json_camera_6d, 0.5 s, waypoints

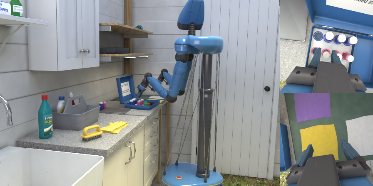R 169 -31 3328, -43 87 23, 26 -13 96, 94. L -17 40 2861, -43 87 26, 32 -13 94, 36. Base. Camera 538, 1 -99 -14
{"right": {"position": [0.169, -0.031, 3.328], "rotation": [-0.863, -0.474, 0.175, 0.263, -0.127, 0.956], "gripper": 0.094}, "left": {"position": [-0.017, 0.040, 2.861], "rotation": [-0.847, -0.483, 0.221, 0.317, -0.126, 0.940], "gripper": 0.036}, "base": [0.000, 0.000, 0.000]}

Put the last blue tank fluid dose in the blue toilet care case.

{"right": {"position": [0.169, -0.031, 3.328], "rotation": [-0.863, -0.473, 0.175, 0.263, -0.127, 0.956], "gripper": 0.094}, "left": {"position": [-0.157, 0.046, 2.739], "rotation": [-0.863, -0.491, 0.119, 0.208, -0.130, 0.969], "gripper": 0.044}, "base": [0.000, 0.000, 0.000]}
